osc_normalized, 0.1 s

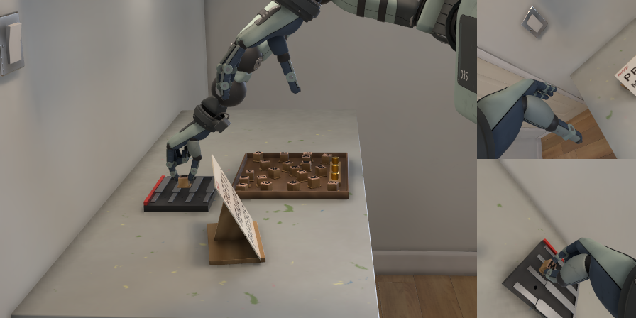R 631 -250 65, 0 0 -100, 98 -21 0, 7, tips 13 27 104, 13 54 105, 6 38 53, -8 36 47. L 522 214 328, 0 0 -100, -100 0 0, 81, tips 13 10 103, 18 -89 104, 3 -89 105, -11 -90 102. Base. Camera 642 1304 540, -8 -96 -28, -100 9 -4

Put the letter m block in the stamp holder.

[0.004, 0.002, 0.002, 0.007, 0.000, 0.004, 1.00, 0.000, 0.000, 0.000, 0.000, 0.000, 0.000, 0.000, 0.000, 0.000, 0.000, 0.000, 0.000, -0.003, -0.001, 0.002, 0.000, 0.000, 0.000, -1.00, 0.000, 0.000, 0.000, 0.000, 0.000, 0.000, 0.000, 0.000, 0.000, 0.000, 0.000, 0.000, 0.000, 0.000, 0.000]
